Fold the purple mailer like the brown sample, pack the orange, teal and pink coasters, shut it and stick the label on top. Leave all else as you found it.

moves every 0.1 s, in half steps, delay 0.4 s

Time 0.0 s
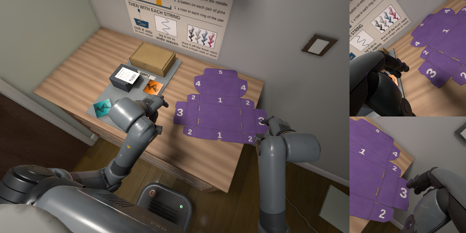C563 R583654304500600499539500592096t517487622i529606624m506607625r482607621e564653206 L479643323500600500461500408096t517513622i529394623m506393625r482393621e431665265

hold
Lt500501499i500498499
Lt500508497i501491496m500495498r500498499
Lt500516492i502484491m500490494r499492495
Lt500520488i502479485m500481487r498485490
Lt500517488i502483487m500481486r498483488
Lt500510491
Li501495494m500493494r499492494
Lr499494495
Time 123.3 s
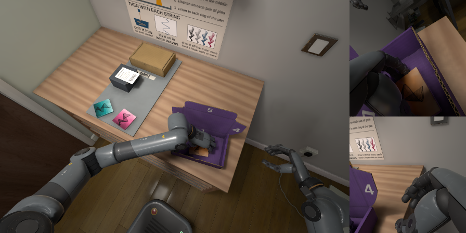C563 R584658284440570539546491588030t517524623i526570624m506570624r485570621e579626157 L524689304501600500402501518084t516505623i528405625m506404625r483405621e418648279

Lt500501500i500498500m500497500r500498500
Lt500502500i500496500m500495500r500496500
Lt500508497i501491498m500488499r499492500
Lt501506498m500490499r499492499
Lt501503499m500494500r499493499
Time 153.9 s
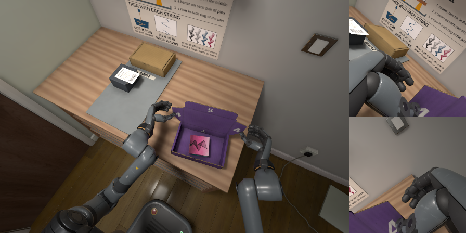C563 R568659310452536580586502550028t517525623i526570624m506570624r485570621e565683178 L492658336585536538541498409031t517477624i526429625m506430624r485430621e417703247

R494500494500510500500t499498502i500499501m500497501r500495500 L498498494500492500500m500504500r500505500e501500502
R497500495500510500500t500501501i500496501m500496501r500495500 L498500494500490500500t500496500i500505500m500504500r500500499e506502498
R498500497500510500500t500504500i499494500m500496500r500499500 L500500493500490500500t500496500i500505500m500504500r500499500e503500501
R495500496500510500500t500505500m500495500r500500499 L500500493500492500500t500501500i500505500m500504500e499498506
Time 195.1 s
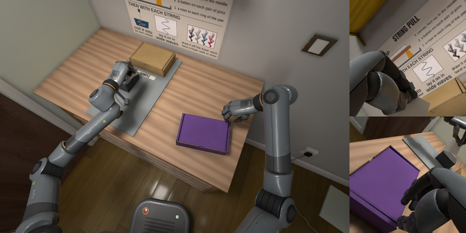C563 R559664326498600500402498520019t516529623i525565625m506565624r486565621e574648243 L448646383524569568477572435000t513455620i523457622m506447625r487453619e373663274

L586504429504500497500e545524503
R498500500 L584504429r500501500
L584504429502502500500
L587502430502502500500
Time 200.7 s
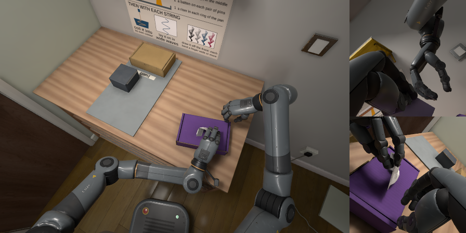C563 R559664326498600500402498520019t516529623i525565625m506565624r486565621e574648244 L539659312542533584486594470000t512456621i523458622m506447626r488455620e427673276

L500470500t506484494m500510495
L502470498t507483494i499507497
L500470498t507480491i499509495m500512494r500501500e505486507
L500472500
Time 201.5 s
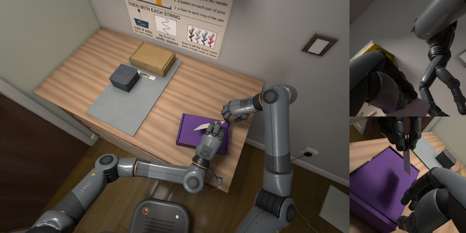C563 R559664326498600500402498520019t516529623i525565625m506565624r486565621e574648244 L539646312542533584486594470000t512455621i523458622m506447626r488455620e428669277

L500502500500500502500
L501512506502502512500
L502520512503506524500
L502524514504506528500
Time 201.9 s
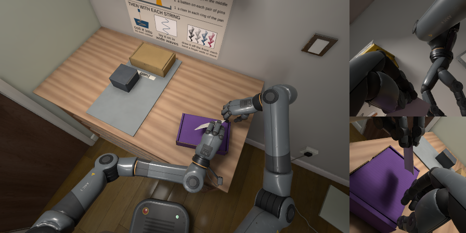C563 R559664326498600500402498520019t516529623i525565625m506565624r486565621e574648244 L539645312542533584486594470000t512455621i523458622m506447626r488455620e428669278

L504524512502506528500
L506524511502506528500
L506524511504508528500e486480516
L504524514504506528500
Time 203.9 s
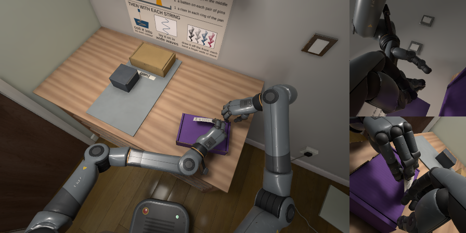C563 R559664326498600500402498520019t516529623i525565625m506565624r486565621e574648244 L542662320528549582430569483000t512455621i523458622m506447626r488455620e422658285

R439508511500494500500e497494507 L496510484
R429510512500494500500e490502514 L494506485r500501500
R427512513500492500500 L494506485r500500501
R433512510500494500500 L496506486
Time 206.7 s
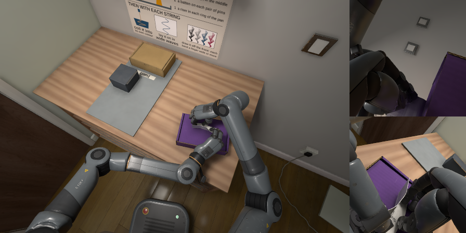C563 R525675327499600501402499519020t516529623i525565624m506565624r486565621e569656245 L540670313528549582430569482000t512455621i523459621m506447626r488456619e421664283

Rt501493502i500505502m500503501 Lt503489496i500505498m500507497
Rt500488503i501508502m500503501 Lt499501500i500499500m500499500r500499500
Rt500486504i501509503 Lt499502500i500499501m500498500
Rt500487503i501507502 Lt499503500i500498501m500497500r500498500
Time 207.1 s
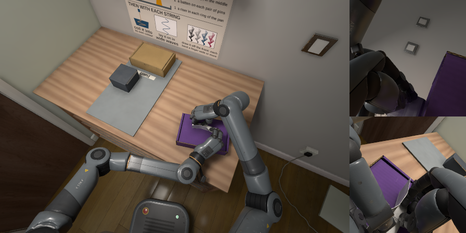C563 R526676327499600500402499519007t516537621i525559623m506562624r486565621e569656245 L540670314528549582430569483000t512455621i523459621m506447626r488457619e421664283

Rt500486503i500505501 Lt500503500i500497501m500498500r500497500
Rt500486503 Lt500506500i501494501m500496499r500496500
Rt499486503 Lt502513501i501485502m500491499r499484501
Ri500500501 L500502502t501514502i502483503r498482501
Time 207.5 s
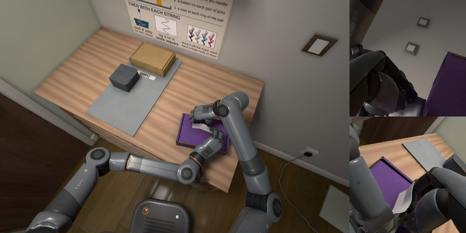C563 R525675327498600501402498519014t517535622i525565625m506565624r486565621e569657245 L540670313528549582430569483000t511457621i523457622m506445627r488455619e421664283

Rt499488502i500498500 Lt502511502i502479504m500494499r499486501
Ri500497499 Lt501509502i501484503m500499499
Ri500497499 Lt501509502i502479504
Lt501510502i502477504
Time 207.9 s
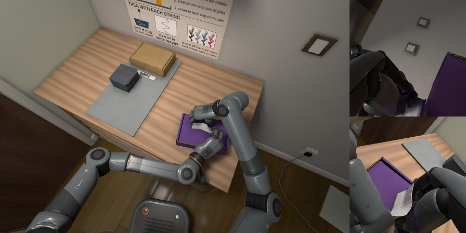C563 R525675327498600501402498519021t517529624i525569625m506565624r486565621e569657245 L540670313528549582430569483000t512461621i523456622m506438626r487446620e421664283

Rt501495500i500499500 Lt501505501i501485503
Rt501497500 L502500500t501500500i500499500
Rt501498500 L502500488i500505500
Rt502500500 L504496471t500498500i499506499
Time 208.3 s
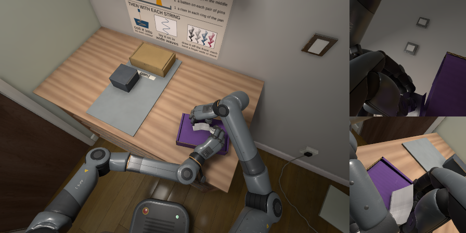C563 R525675327499600501402499519026t516523625i525566625m506565624r486565621e569656245 L540670313528549583430569483017t515470623i525438624m506435625r486436621e421664283

Rt502501500 L503496463498500500500
Rt502501500 L501498465496500501500t501499501
Rt502502500 L499496468494498499500t501500500
Rt502503500 L497492468492498497500t501501500i500499500m500499500r500498500e507504495
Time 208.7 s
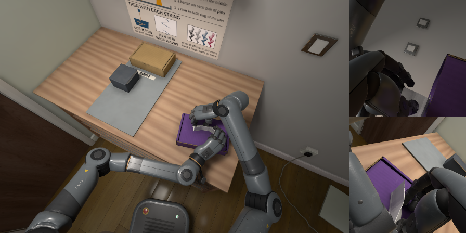C563 R525675327499600501402499519026t516523624i525565625m506565624r486565621e569656245 L540670311528549583430569483021t516472623i525433625m506436625r486436621e421664283

L493486469489496494500e505506495
Rt502504500 L488482471485494492500t500502500e503510493
Rt502504500 L484480476480494491500i500499500m500499500r500499500
Rt502505500 L484476476478494489500i500499500m500498500r500499500
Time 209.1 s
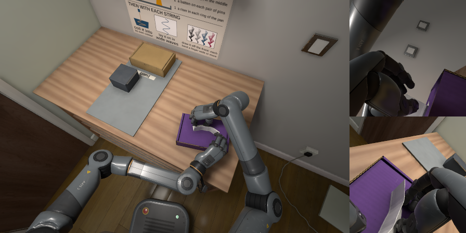C563 R525675327499600501402499519024t516524624i525565625m506565624r486565621e569656245 L540668304528552581430569480019t517471624i525435625m506436625r486436621e422666281

L484476476478492487500t500502500i500498500m500498500r500498500
Rt503506499 L484476476478492487500
L488484486485494492500t500501500
Rt503506499
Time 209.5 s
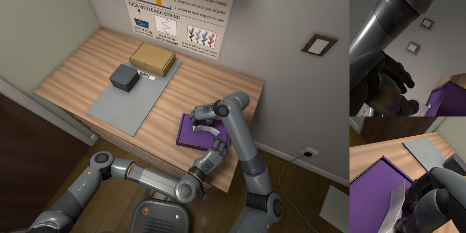C563 R526675327499600501402499519023t516525624i525565625m506565624r486565621e569656245 L537665297529559575436570469022t517473624i525434625m506434625r486434621e423668280

hold
Rt501504500 L500502502500500500500
hold
R498512500500500502500t500501500
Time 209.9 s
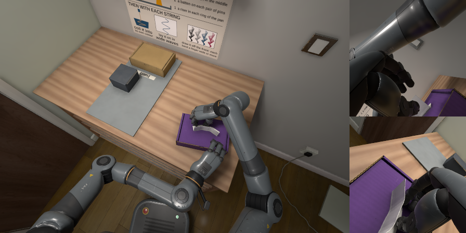C563 R526675327499600500402499519021t517528624i525565625m506565624r486565621e569656245 L535661292530566568443570457025t517474624i525432625m506433625r486432621e424672277

hold
Rt499499500 L501502504
R500512502t499499500
Rt499498500
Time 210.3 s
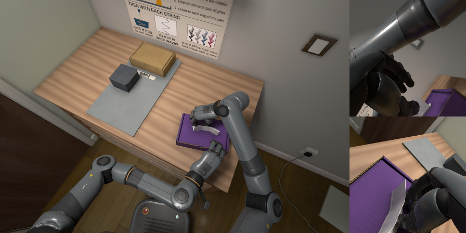C563 R525675327499600500402499519017t518532623i525565625m506565624r486565621e569656245 L535661292530566568443570457025t517474624i525432625m506433625r486432621e424672277

hold
Rt499497501
R500508502t498497501
R500498502
R500488502t498496501
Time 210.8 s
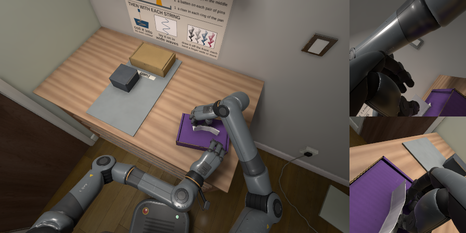C563 R525675327499600501402499519018t518531623i525565625m506565624r486565621e569657245 L535661293530566569443570457025t517474624i525432625m506433625r486432621e424672277

R500478502
R500478500t500499500
R500486498t500501500
hold
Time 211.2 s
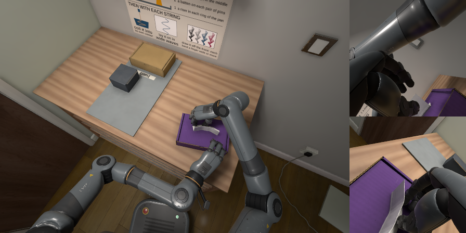C563 R525675327499600500402499519019t517529624i525565625m506565624r486565621e569657245 L535661293530566568443570457025t517474624i525432625m506433625r486432621e424672277

hold
hold
R503500493500502500500t500496500i500504500m500504500r500504500 L469494511493494497500t500501500i500499500m500498500r500499500
R506500487t500498500i500502500m500502500r500502500 L438488521485490496500t500502500i500498500m500497500r500498500e460510502
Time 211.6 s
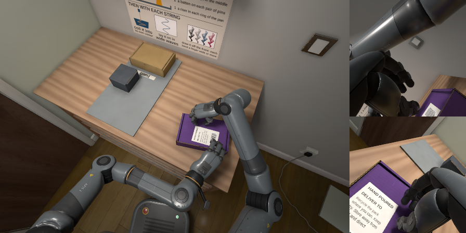C563 R525671327498600501402498519021t516528624i525565625m506565624r486565621e569655246 L535661293530566569443570457025t517474624i525432625m506433625r486432621e424672277

R506500483500504500500t500493500i501507500m500507500r499507500 L425484525483488496500t500503500i500498500e452510503
R505500481500504500500t500499500i500501500m500501500r500501500 L425484527483486496500i500498500r500498500e455510499
R509502476500504500500t501494500i501506500m500506500r499506500 L427484527483486496500t500503500i500498500m500498500r500498500e457512496
R510502472500506500500t501499500i500501500m500501500r500501500 L429486527483486496500i500498500r500498500e457512494
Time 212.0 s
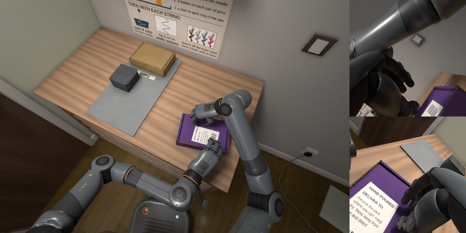C563 R526671326498600501402498520023t516527624i525567625m506567624r486567621e570655245 L531660294529568567445569454026t517474624i525432625m506432625r485432621e423672277

R509502466500506500500t500493500i501506500m500507500r499506500 L429486527485486496500t500502500i500498500m500498500r500498500e459510494
R511502462500506500500t500499500i500501500m500501500r500501500 L427484527485486496500t500502500i500498500m500498500r500498500e458510492
R510504460498508500500t500494500i501506500m500506500r499506500 L425486527483486496500t500503500i500497500m500498500r500497500e460510490
R509506464498506500500t500499500i500501500m500501500r500501500 L427486527483486496500m500498500e464508489
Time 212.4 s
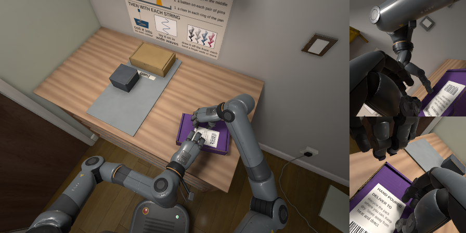C563 R527672322498600501403498523032t517522624i526571625m506571624r485572621e573656241 L515657300526576560452564440031t517477624i526429625m506429625r485429621e413675277

R507510477500504500500t500493500i501506500m500506500r499506500 L433486524485486496500t500502500i500498500m500498500r500498500e468508491
R504514487t500491500i501509500m500509500r499509500 L442488521487488496500e475506492
R501516496i501508500 L464494513
R500516500
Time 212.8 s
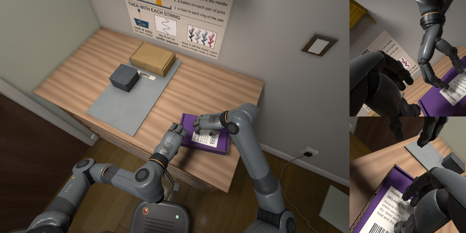C563 R530672314498600501404498528041t517518624i526576625m506576625r485576621e577658233 L499654305523582553460558429036t516480624i526427625m506427625r485426621e404677275

R501512504
R501504508
R501504510 L500500502
R502504512t499499499
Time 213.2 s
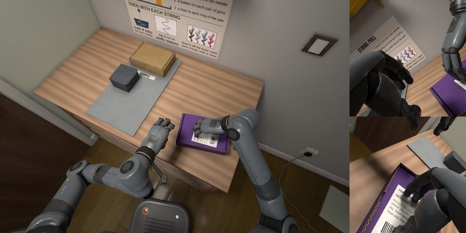C563 R530675311498600501404498529058t517510624i527584625m506584625r484585621e578660228 L488652308522585549466553422039t516481624i526425625m506425625r485425621e398678273

R502504512
R502504512t498500499
R501508508
R501510504
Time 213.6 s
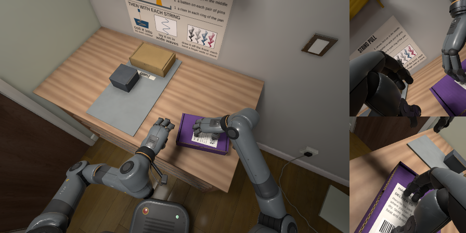C563 R530676313499600501404499530060t518509624i527584625m506585625r484585621e578660229 L488652308521585549466553422039t516481624i526425625m506425625r485425621e398678273

Rt498501500
hold
Rt498501501
hold
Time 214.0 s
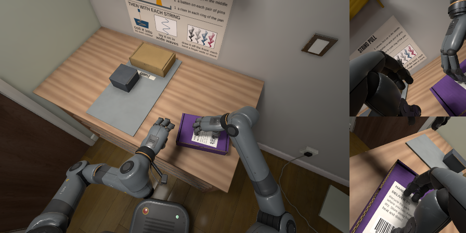C563 R531676314499600501404499529061t518507623i527584625m506585624r484585621e577660231 L488652308521585549466553422039t516481624i526425625m506425625r485425621e398678273

R502508502t497502501
R502498502
R504488499t498503500i500498500m500497500r500497500
R505482495t501503500i500497500m500496500r500496500
R505486491t502506500i500495500m500495500r500495500
R506492489t501504500i500495500m500495500r500495500
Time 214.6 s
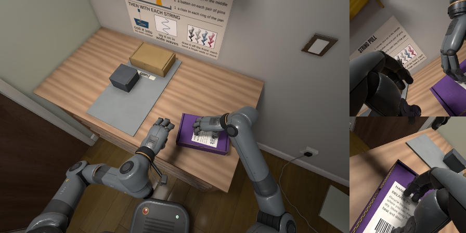C563 R531676314499600501404499530060t517508624i527584625m506585624r484585621e577659231 L488652308521585549466553423039t516481624i526425625m506425625r485425621e398678273

R508496489t501506500i499493500m500493500r501493500
R508500489t500509500m500495500
R508502489t500506500i499493500m500493500r501493500
R509500491t500509500i499494500r500495500
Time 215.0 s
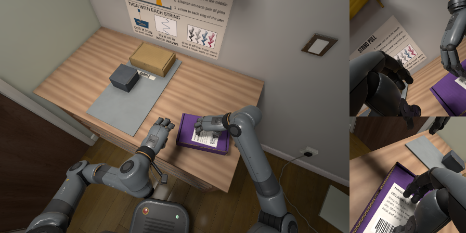C563 R532673313498600501404498529052t517513624i527581625m506581625r484581621e578659230 L488652309521585549466553422039t516481624i526425625m506425625r485425621e398678273

R507502491t500504500i499494500m500495500r500495500
R505506493t500504500i499494500m500495500r500495500
R503508495t500504500m500495500r500495500
R502510498t500505499i500497499m500499500
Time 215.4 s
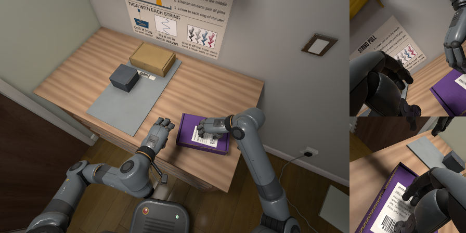C563 R534673311498600501404498529037t517520624i526573625m506574625r485574621e579659228 L489652309521585549466553422039t516481624i526425625m506425625r485425621e398678273

R500512498t501516496i499492498m500496499
R500514498t500503499i500498500m500499500
R500514498t501508498i500495499m500496499
Rt499493502i500504501m500500501
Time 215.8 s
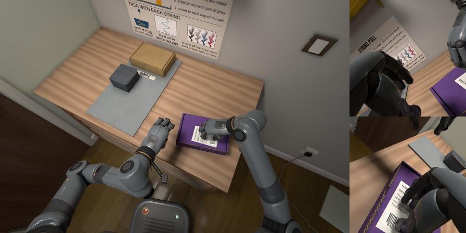C563 R535674310498600501404498529026t517525624i525567625m506568625r486568621e580659226 L489652309521585549466553422039t516481624i526425625m506425625r485425621e398678273

R500508500t499492502
Rt500490502
Rt500489502
R502506500t500489502i500502500m500502500 Lt500503500i500498500m500498500r500498500
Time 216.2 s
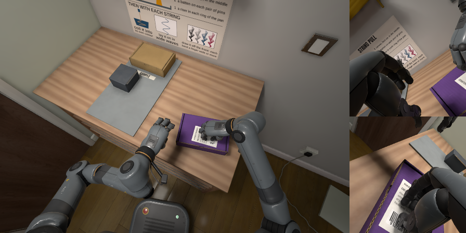C563 R535676309498600501404498529013t517534622i525562624m506565624r486567621e580660225 L488652308521585549466553422039t516481624i526425625m506425625r485425621e398678273

R504486499t499489502m500503501 L496498501
R510466497498504502500t499487502i500503500m500505501r500502500 L490496499
R529454490501510504500t500494500i500503500m500504500r500503500 L486494498t500503500i500497500m500497500r500497500
R550456481503518504500t500501499 L484494498
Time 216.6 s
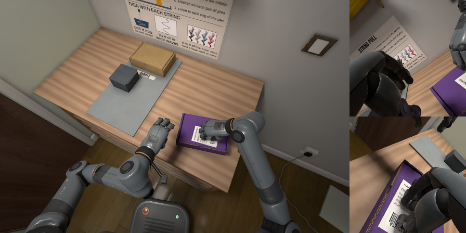C563 R534676309498600501404498529018t517531622i525566625m506565624r486567621e580660225 L488652308521585549466553422039t516481624i526425625m506425625r485425621e398678273

R569462474505524505500t500499499i501506500m500505499r499507500 L486496498t500504500i500496500m500496500r500496500
R580466470503530508500t500501500i500503500m500502500r500503500 L488496498t501502500i500498500m500498500r500498500
R584470469503530508500t500494500i501508500m500507500r499508500 L486494498t501504500i500496500m500496500r500496500
R584470469503530508500t500498500i500502500m500502500r500502500 L484494498t500502500i500498500m500498500r500498500
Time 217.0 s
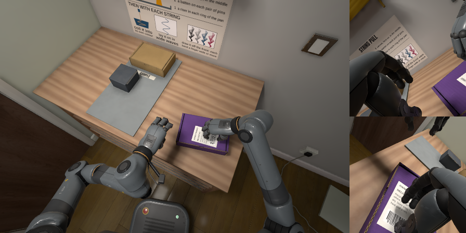C563 R539669308497600501406497534033t517520624i526569625m506570625r485569621e581658224 L486652309521585549466553422045t516484624i526423625m506422625r485422621e396678273

R584468469503530506500t500493500i501507500m500507500r499507500 L484496498t500505500i500495500m500496500r500495500
R579470472503528506500t500499500i500501500m500502500r500501500 L486496498
R556480480503520504500t500494500i501506500m500507500r499506500
R531490489500512502500t500493500i501507500m500507500r499507500 Lt500501500
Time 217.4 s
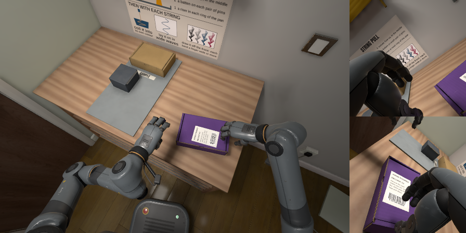C563 R556662302492600506416490553040t517519624i526575625m506575625r485575621e585656212 L483650308521585549466553423053t517488624i527419625m506418625r484419621e394679272

R512496496
hold
hold
hold
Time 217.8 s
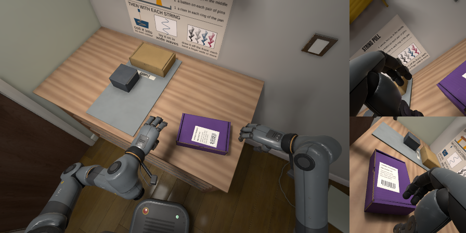C563 R570657297490599510427486567049t516514624i527579625m506580625r484580621e586655202 L481650308521585549466553423060t517492624i527415625m506415625r484415621e392679271

hold
hold
hold
L498498498
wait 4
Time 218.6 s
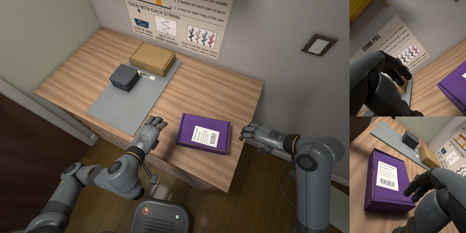C563 R570656297490599509428486568060t516509624i527585625m506585625r484585621e587655201 L481650308521585549466553422060t517492624i527415625m506415625r484415621e392679271

hold
hold
hold
hold
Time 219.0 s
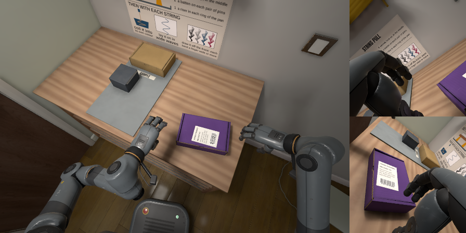C563 R570656297490599509428486568060t516509624i527585625m506585625r484585621e587655201 L481650308521585549466553422060t517492624i527415625m506415625r484415621e392679271

hold
hold
hold
hold
